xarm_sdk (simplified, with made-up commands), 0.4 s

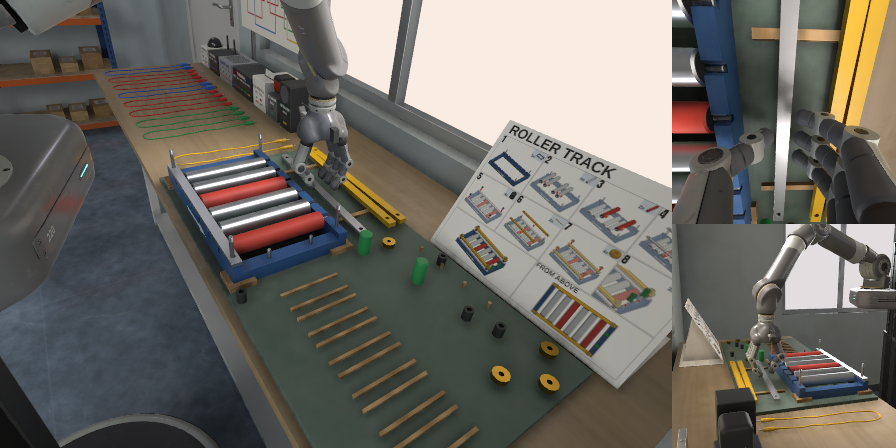R 545 451 878, 3 1 -100, 95 30 3, 25, tips 0 -25 176, 30 23 178, 0 23 178, -30 23 178. Base. Camera 341 -391 1363, 24 78 -58, 97 -24 8
arm.set_servo_cartesian([544.6, 450.6, 877.7, 178.1, 0.2, 107.6])
arm.set_gripper_position(139)
arm.move_thumb(0.0, -25.3, 175.7)
arm.move_index(30.3, 22.6, 177.8)
arm.move_middle(0.0, 23.0, 177.8)
arm.move_ring(-30.3, 22.7, 178.1)
base.move(0.0, 0.0, 0.0)

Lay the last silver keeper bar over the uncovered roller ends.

arm.set_servo_cartesian([544.8, 450.9, 859.2, 178.2, 0.2, 107.6])
arm.set_gripper_position(141)
arm.move_thumb(0.0, -25.5, 175.7)
arm.move_index(30.3, 22.8, 177.8)
arm.move_middle(0.0, 22.5, 177.8)
arm.move_ring(-30.3, 22.4, 178.1)
base.move(0.2, 0.0, 0.0)
